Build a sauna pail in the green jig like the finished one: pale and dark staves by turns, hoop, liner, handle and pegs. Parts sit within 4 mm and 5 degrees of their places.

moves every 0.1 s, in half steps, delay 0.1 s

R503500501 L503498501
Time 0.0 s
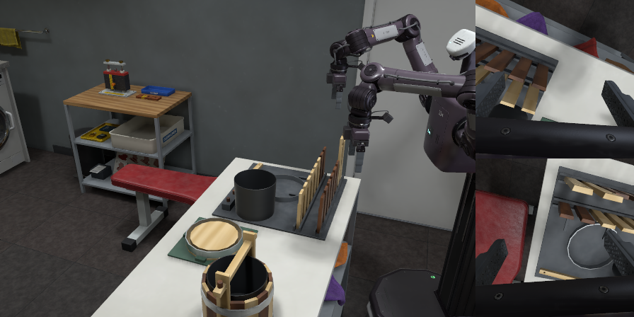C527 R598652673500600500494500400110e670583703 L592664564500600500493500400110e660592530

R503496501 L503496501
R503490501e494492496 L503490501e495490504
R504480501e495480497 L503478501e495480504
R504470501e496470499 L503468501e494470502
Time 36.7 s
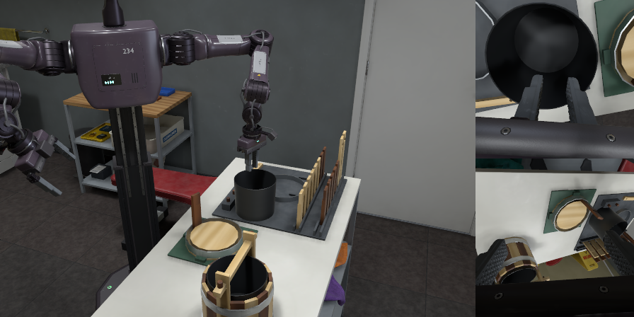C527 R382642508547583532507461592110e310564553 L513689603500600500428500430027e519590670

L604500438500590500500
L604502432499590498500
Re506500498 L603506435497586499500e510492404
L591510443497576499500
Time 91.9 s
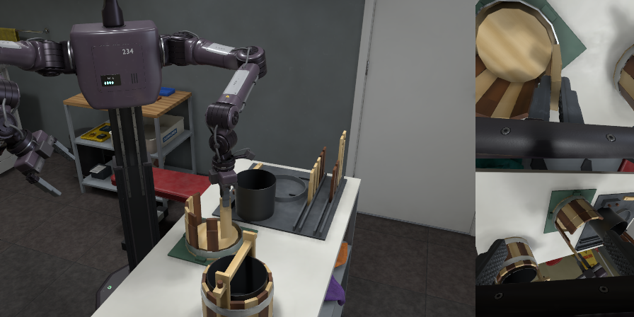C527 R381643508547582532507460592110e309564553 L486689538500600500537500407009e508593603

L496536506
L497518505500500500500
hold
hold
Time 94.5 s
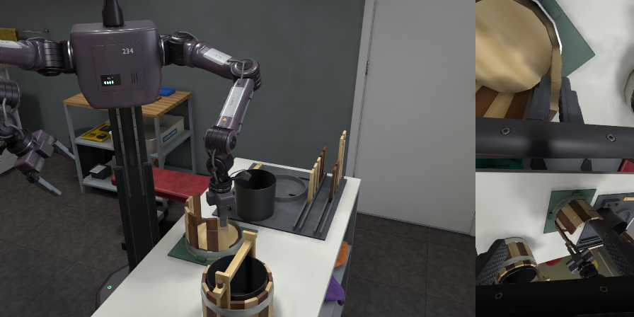C527 R381642508547582532507461592110e309564553 L485704538500600500538500408009e505600600

hold
hold
hold
hold
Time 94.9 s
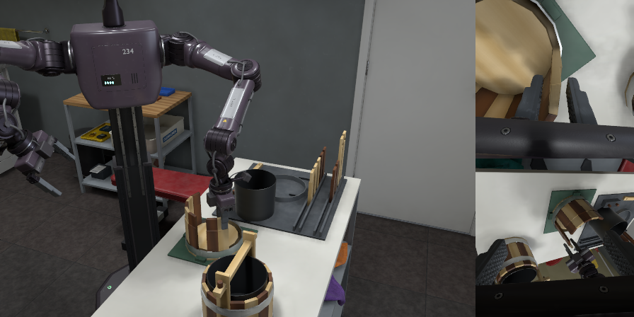C527 R382643508547582532507460592110e309564553 L485705538500600500538500408027e505601600

L499492503
L499476503
L502458506
L516446518500510500500
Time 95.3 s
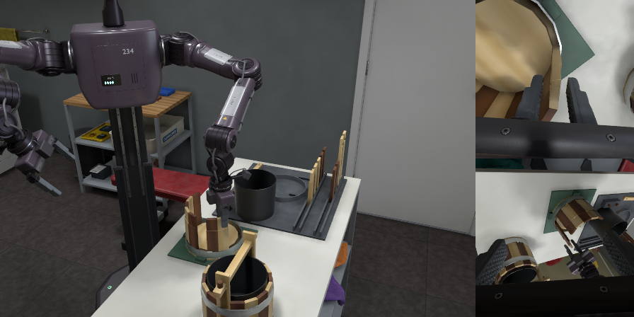C527 R382642508547582532507461592110e309564553 L485702538500600500538500408027e506600601

L536444532500524500500e526462529
L567454556500542500500
L593468577500558500500
L605482588500566500500
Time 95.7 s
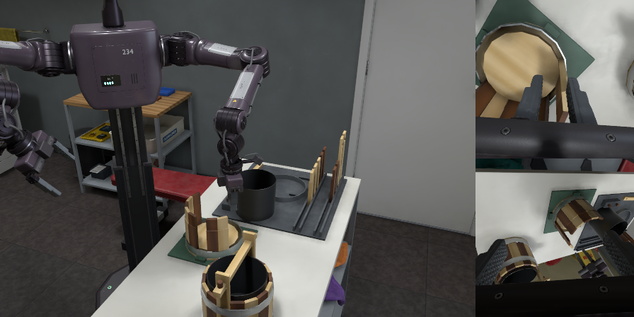C527 R381643508547582532507460592110e309564553 L496691546500600500515500401027e513592610

L605490588500568500500
L604496586500568500500
L603498584502568499500e515488571
L602498584502568499500
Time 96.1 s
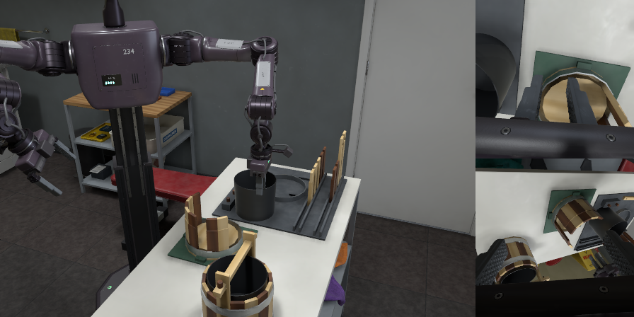C527 R382642508547583532507461592110e309564553 L520689565500600499465499406027e521589631

L602496584500568500500
L604498586500568500500
L602498586500568500500
L602498586499568498500
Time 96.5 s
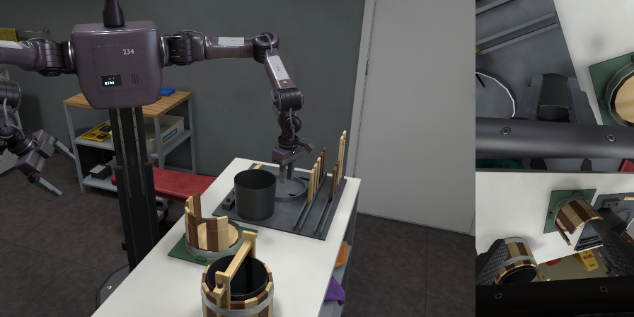C527 R382642508547583532507461592110e309564553 L546689586499600500419499441027e523588650

L602498586499568498500
L602500584500568500500
L602500584502568499500
L602502584501568497500
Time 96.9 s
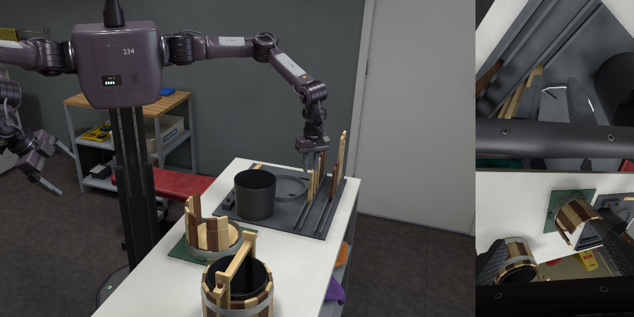C527 R382642508547583532507461592110e309564553 L569690605499600500401499488027e523590654

L596506582499568498500
L588512574499560498500
L573516560499548498500
L544518538499532498500
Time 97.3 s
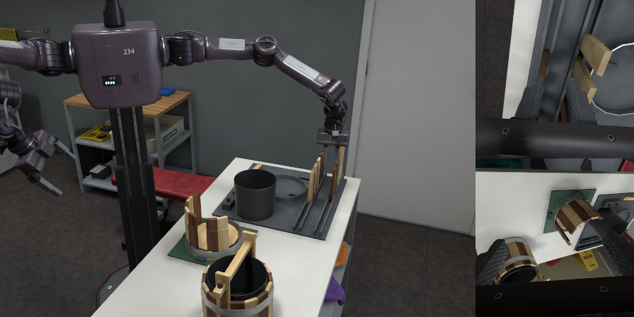C527 R382642508547583532507461592110e309564553 L587692619499600500404499528027e523591649

L516520518499516498500
L502512506
hold
hold
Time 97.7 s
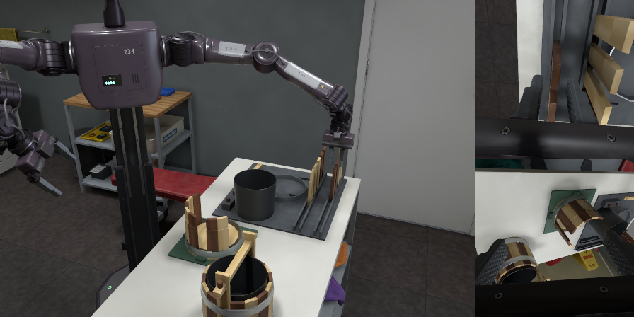C527 R382642508547583532507461592110e309564553 L592696623500600500408500538027e523595642

hold
hold
hold
L494496502
L492496501
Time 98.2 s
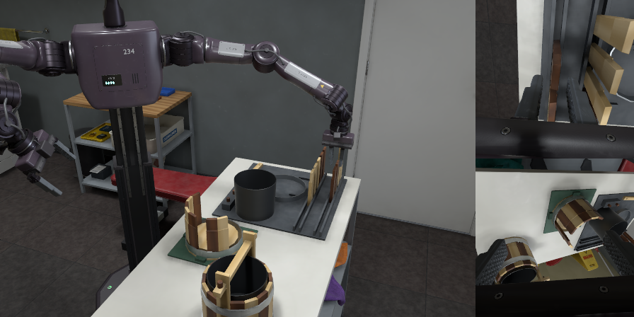C527 R382642508547583532507461592110e309564553 L592696623500600499408500538027e523595642

hold
hold
hold
L496520501
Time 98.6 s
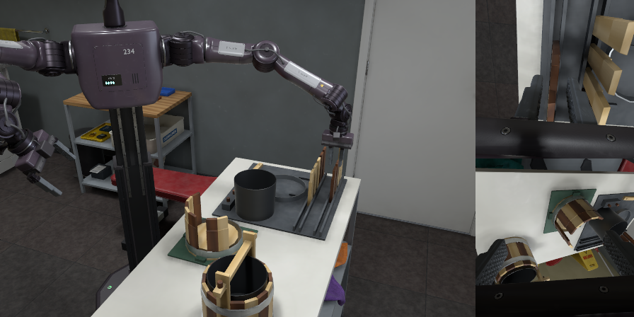C527 R382642508547583532507461592110e309564553 L591696622500600499408500538027e523595643

L496544501502500499474
L496548501
L496540501
L496522501
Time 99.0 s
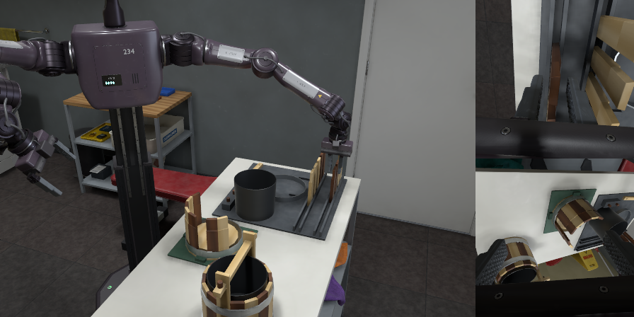C527 R382642508547583532507461592110e309564553 L591705622500600501408500538020e522600639

hold
hold
hold
hold
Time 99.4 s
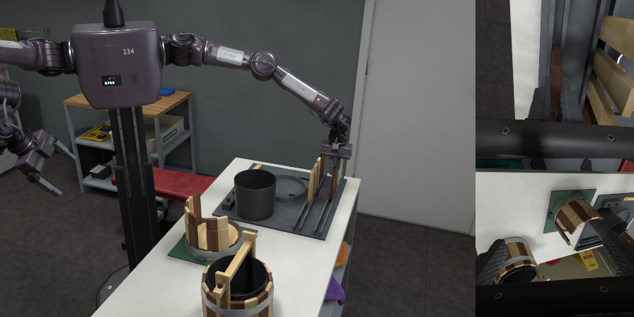C527 R382642508547583532507461592110e309564553 L591707622500600500408500538009e521602638

hold
hold
hold
L494478502
L494454500498498501500
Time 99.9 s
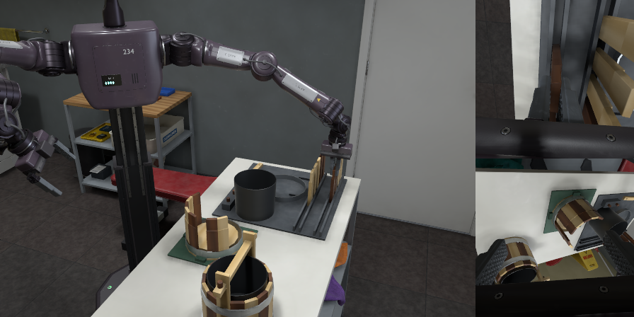C527 R382642508547583532507461592110e309564553 L591707622500600501408500538009e521602638

L489422493498492501500
L479404480500482500500
L455414447500460500500
L433440419501438502500
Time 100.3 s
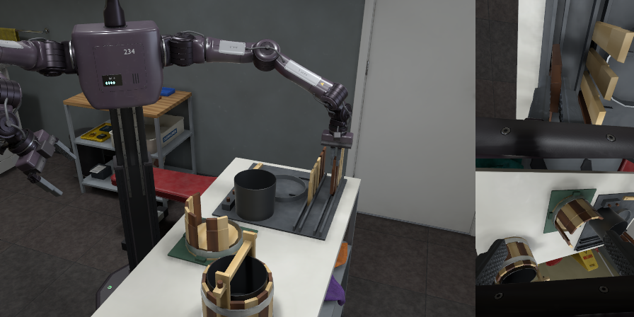C527 R382642508547583532507461592110e309564553 L590692620500600500405501532009e523592645

L423466401501426502500
L421486393500420500500
L416496393500418500500
L412498400500418500500
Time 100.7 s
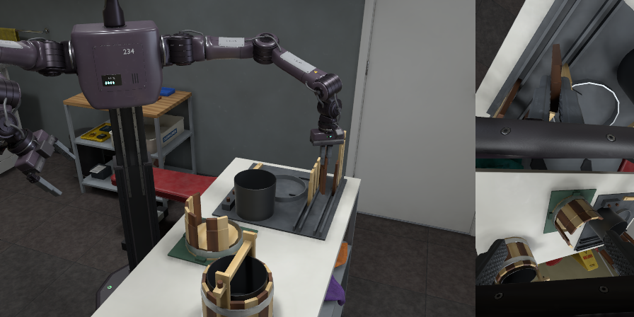C527 R382642508547583532507460592110e309564553 L572684596500600500404500472009e523589646

L407498404500416500500
L402498408498414501500
L397496412498414501500
L395496419500414500500
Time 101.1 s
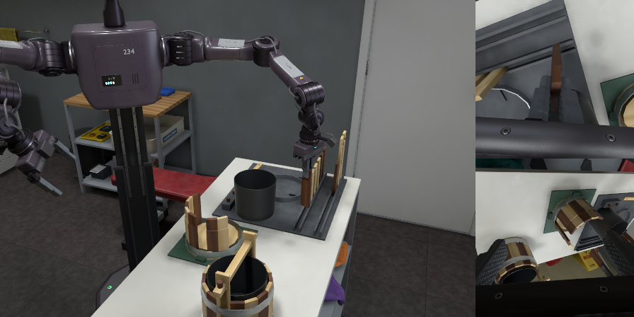C527 R382642508547583532507461592110e309564553 L555684577500600500434500425009e523590640

L389498425500416500500e491506442
L385498431500416500500e487504441
L381498440500416500500e485508442
L377500448500416500500e482508439
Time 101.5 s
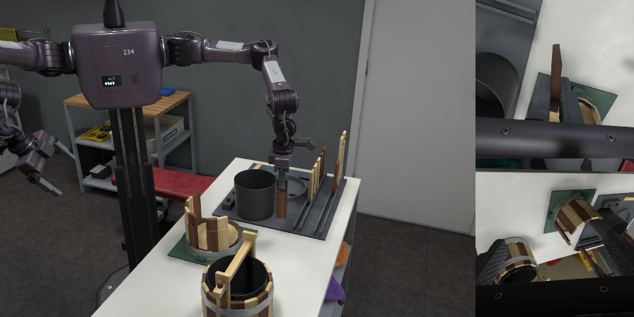C527 R382642508547583532507461592110e309564553 L528684558501600500499500400009e520592627

L378502450498418501500e478502434
L383502450498420501500
L398508458501432502500
L420518469501448502500
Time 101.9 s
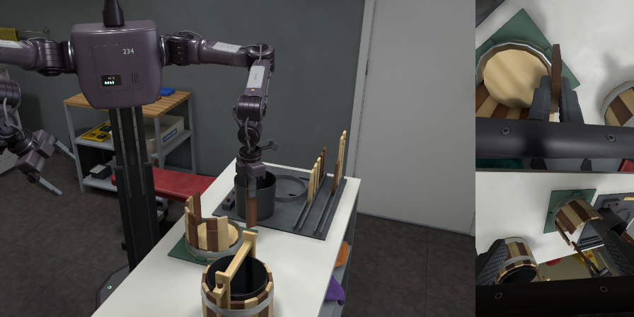C527 R382642508547583532507461592110e309564553 L504685548501600500550500414009e517592617

L455532483498470501500
L482542496498488501500
L492542503500496500500
L494532502
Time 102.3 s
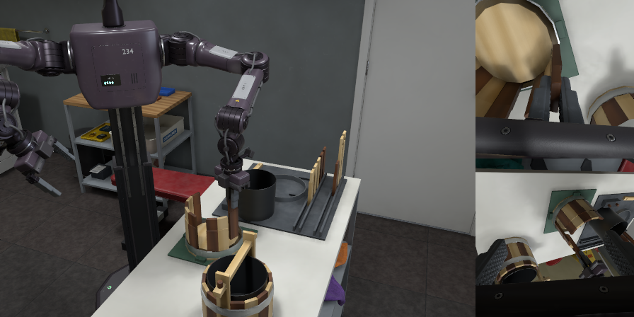C527 R381643508547582532507460592110e309564553 L493692543500600500571500429009e513597610

L496516501
hold
L499498503
hold
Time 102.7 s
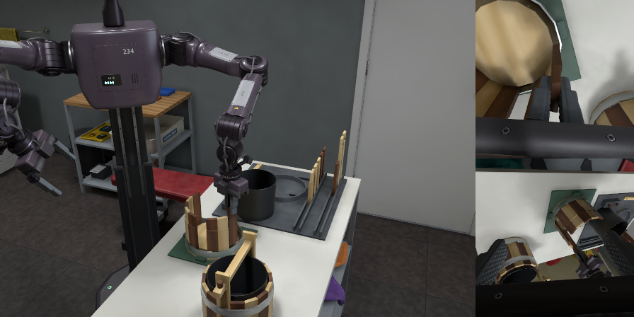C527 R382642508547582532507461592110e309564553 L492696543500600500571500429009e512599609

hold
hold
L501500504
hold
L501498504
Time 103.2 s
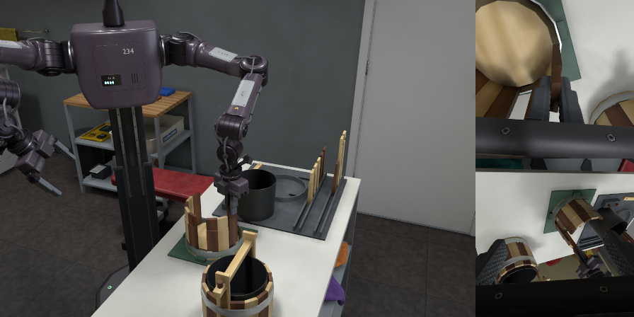C527 R382642508547582532507461592110e309564553 L492696543500600500571500429009e512599609

hold
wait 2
L495502497
L494508496
L495514497
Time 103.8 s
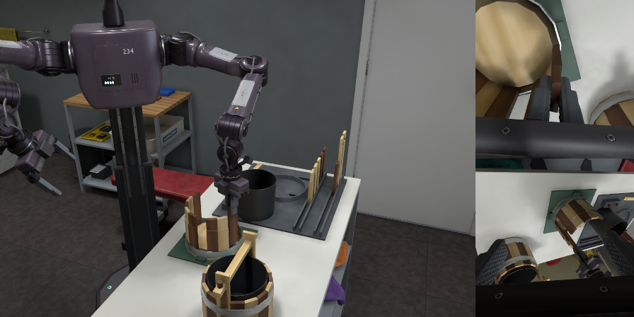C527 R382642508547583532507461592110e309564553 L492697543500600500571500429009e511599609

L498516501
L499522503
L499526503
L499524503
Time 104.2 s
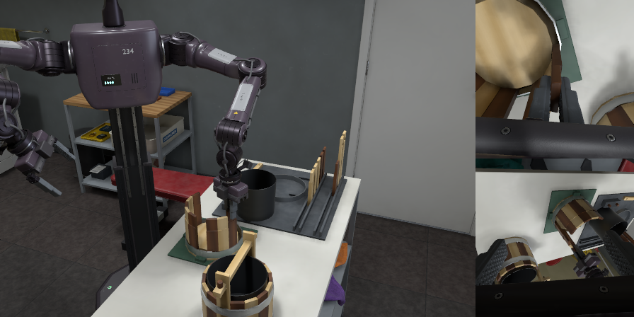C527 R382642508547583532507461592110e309564553 L492702542500600500571500429009e510602607

L501518502e492502488
L499510503e492502490
L499504503e494506494
Le496502495
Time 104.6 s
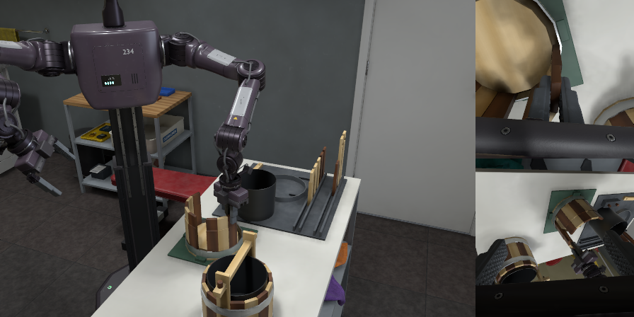C527 R382642508547582532507461592110e309564553 L492705542500600500571500429009e509602606

hold
hold
L499504503500500500518
hold
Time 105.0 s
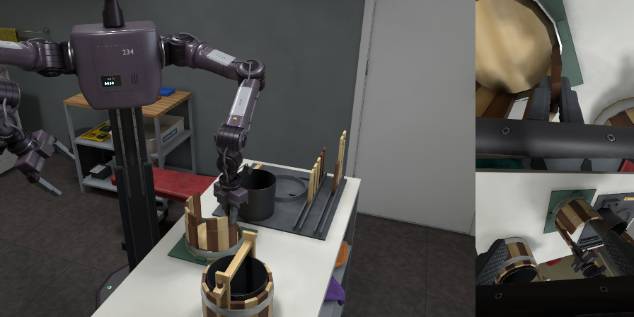C527 R382642508547583532507461592110e309565553 L492705542500600500571500429009e509602606

hold
hold
hold
hold
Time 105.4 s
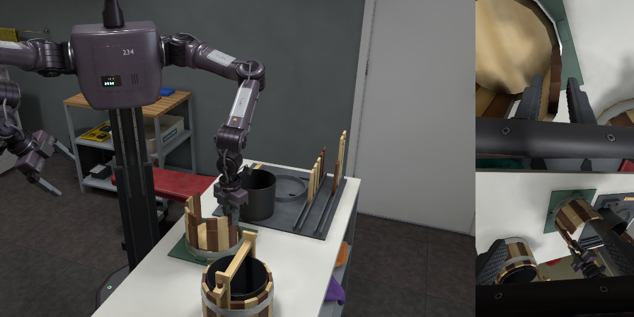C527 R382643508547582532507460592110e309565553 L492705542500600501571500429027e509603606

L499494504
L499478503
L503456503500504500500
L516426511500522500500
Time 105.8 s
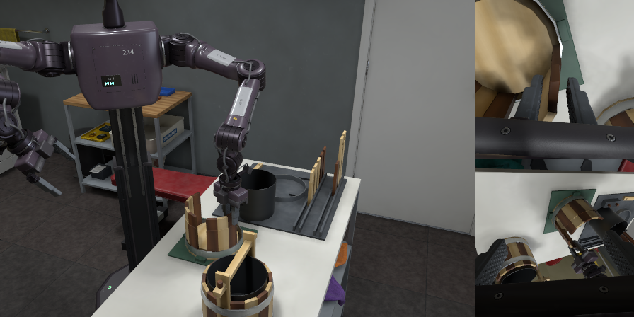C527 R382642508547583532507461592110e309565553 L492703542500600500571500429027e510602607

L532404521500544500500
L550402530500566500500e525438536
L561414539500582500500e521422539
L566432541500588500500e518436542
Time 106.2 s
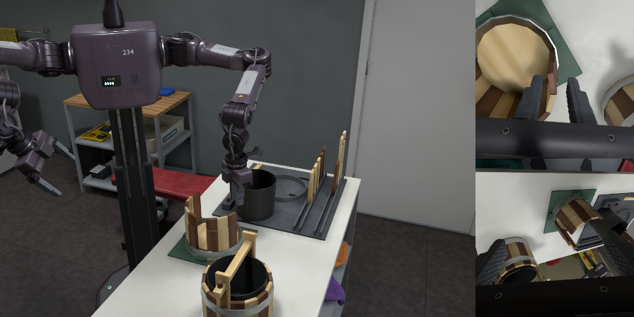C527 R382642508547582532507460592110e309564553 L500683547500600500538500408027e517587617

L566448539500588500500
L564464540502590499500
L565476538502590499500
L565486538500590500500
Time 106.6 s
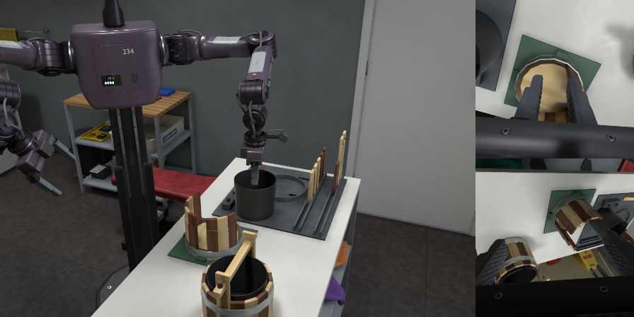C527 R382642508547582532507461592110e309564553 L513673554500600500480500402027e519582625

L564494540500590500500
L564504542500590500500e504496520
L564512540500590500500
L565520538499590498500
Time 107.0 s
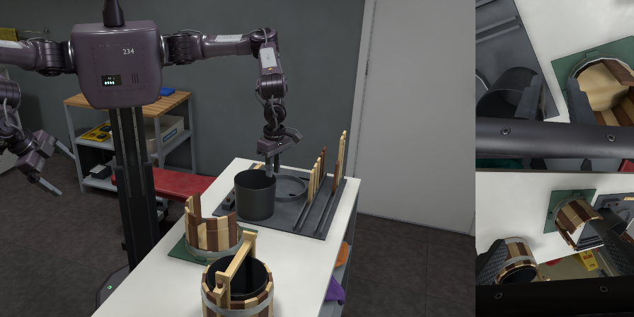C527 R382642508547583532507461592110e309564553 L528672562499600500423500436027e521581633

L564532540499590498500
L564544540500592500500
L563556538500590500500
L555564532499578498500e500528487
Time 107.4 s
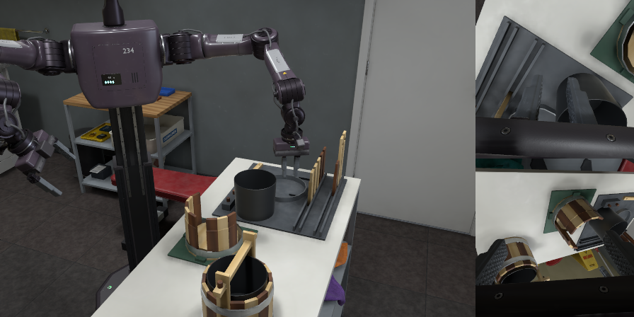C527 R382642508547583532507461592110e309564553 L545681572499600500400499508027e522583637

L543568528499564498500e499540485
L525554519500540500500e498534482
L509534508498518501500e496518482
L498514501
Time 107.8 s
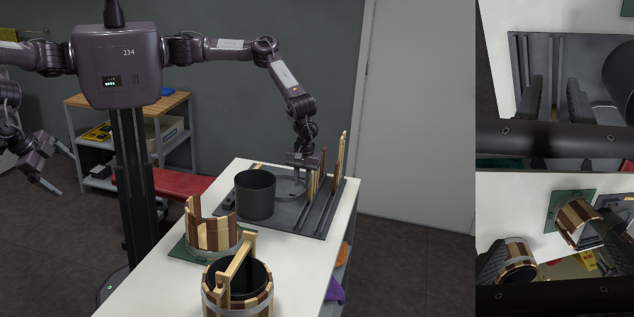C527 R382642508547583532507461592110e309565553 L553695576499600500411499546027e522590635

L494504502499500498500
hold
hold
hold
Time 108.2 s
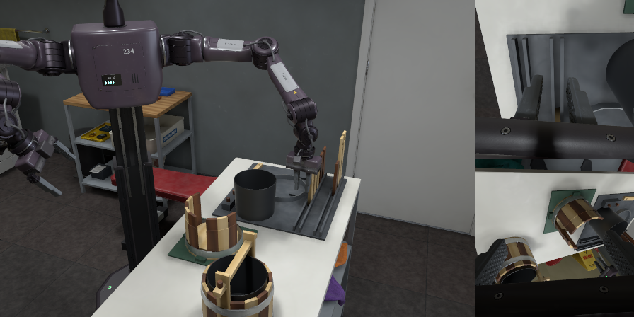C527 R382642508547583532507461592110e309564553 L553696576500600500412500547027e522590635

hold
hold
L496496501
hold
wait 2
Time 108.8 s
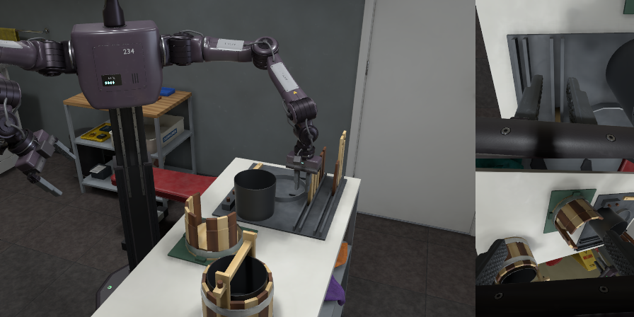C527 R382642508547583532507461592110e309564553 L553696576500600500412500547027e522590635

B497502503
B487510510
B475520518
B465528525
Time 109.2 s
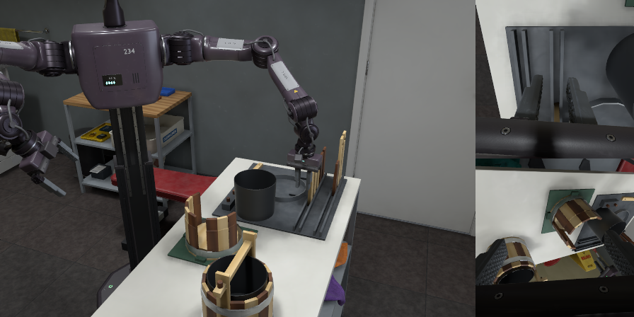C527 R385644510546582533505460591110e311564554 L555696582500600501411500546027e523590639

B462530528
B466527525
B476519518
B489508508
